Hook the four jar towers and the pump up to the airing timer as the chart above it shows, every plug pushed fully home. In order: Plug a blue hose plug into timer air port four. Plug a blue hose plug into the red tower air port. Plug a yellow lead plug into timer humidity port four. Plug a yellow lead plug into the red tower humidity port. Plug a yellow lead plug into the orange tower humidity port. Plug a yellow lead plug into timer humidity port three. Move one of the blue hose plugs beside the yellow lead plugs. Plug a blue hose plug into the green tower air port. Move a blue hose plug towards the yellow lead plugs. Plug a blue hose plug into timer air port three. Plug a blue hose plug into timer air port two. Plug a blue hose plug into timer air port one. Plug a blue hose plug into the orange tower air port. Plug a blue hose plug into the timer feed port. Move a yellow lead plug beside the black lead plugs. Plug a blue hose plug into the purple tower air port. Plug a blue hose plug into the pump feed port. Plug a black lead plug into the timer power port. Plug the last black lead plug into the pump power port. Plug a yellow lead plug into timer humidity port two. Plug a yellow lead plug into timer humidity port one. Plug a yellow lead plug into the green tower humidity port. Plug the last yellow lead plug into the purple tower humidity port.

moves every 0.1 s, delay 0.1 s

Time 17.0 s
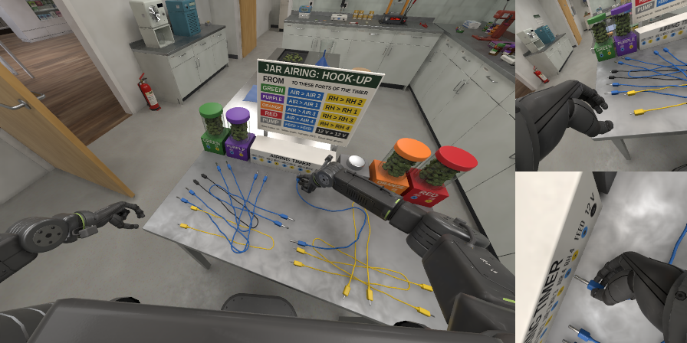C551 R550653371436546562548586485009t513529604i519551605m504550605r492536547l482535543e600592283 L408629312537593501502501400020t513478605i520444606m505444605r492466556l482467550e378562219 E504550

R502499502
hold
hold
Rt501520493i499490497
hold
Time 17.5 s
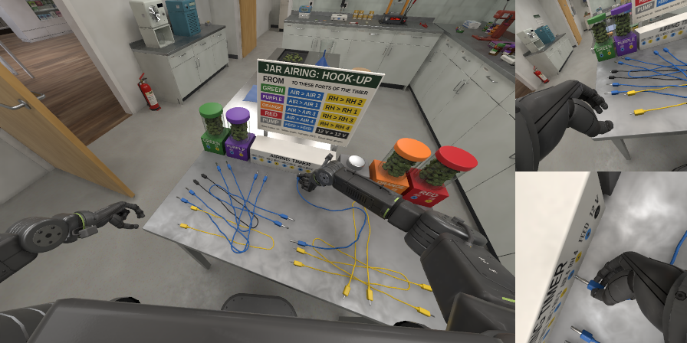C551 R551653372436546562548586485009t513529604i519551605m504550605r492536547l482535543e599592284 L408629312537593501502501400020t513478605i520444606m505444605r492466556l482467550e378562219 E504550

hold
R501500501501500500500
R502500504
R503500507
R503499509501499500500
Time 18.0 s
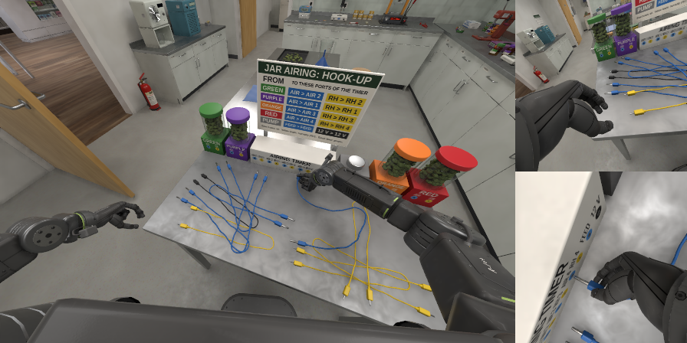C551 R551653373437546562548586486009t512529605i519550605m504550605r492536547l482535543e599592284 L408629312537593501502501400020t513478605i520444606m505444605r492466556l482467550e378562219 E504550

R504499510
R504499510
R504499507
hold
Rt503523490i499489496m500489495
